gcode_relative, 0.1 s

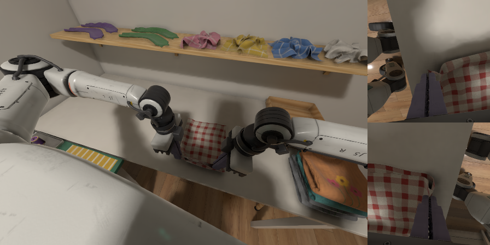R 351 -9 838, -4 24 -97, -99 -12 1, 3. L 330 140 838, 1 -19 -98, 99 12 -1, 3. Base. Head 24 49. Camera 141 31 1285, 60 26 -76, 41 -91 0

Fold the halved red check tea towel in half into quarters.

T1 G91 G1 X4.0 Y0.8 Z4.8 A-0.3 B0.7 C-0.2 S4.7
T2 G91 G1 X4.7 Y0.2 Z4.8 A-0.2 B0.3 C0.0 S0.0
